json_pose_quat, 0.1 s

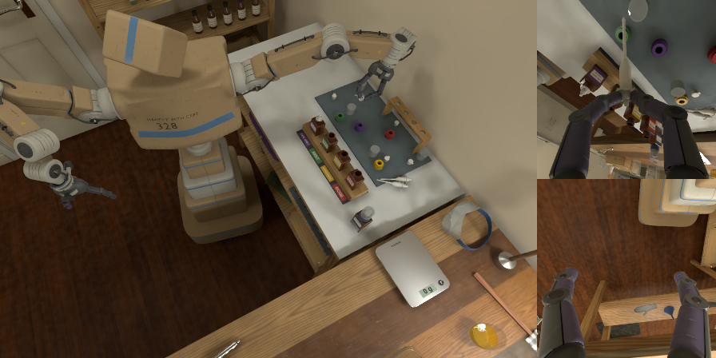R 301 -362 185, 0 0 -100, 0 100 0, 126, tips 0 -74 146, 0 74 147. L 130 695 206, 13 -40 -91, 48 83 -29, 8, tips 0 12 145, 0 -12 146. Base. Camera 823 144 1145, -42 10 -90, 25 97 -1
{"right": {"position": [0.301, -0.362, 0.185], "rotation": [0.001, 0.000, -1.000, 0.000], "gripper": 0.126, "thumb": [0.000, -0.074, 0.146], "index": [0.000, 0.074, 0.147]}, "left": {"position": [0.130, 0.695, 0.206], "rotation": [0.113, 0.233, 0.949, -0.181], "gripper": 0.008, "thumb": [0.000, 0.012, 0.145], "index": [0.000, -0.012, 0.146]}, "base": [0.000, 0.000, 0.000]}

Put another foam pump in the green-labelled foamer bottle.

{"left": {"position": [0.156, 0.653, 0.230], "rotation": [0.234, 0.305, 0.894, -0.228], "gripper": 0.000, "thumb": [0.000, 0.003, 0.141], "index": [0.000, 0.001, 0.139]}}
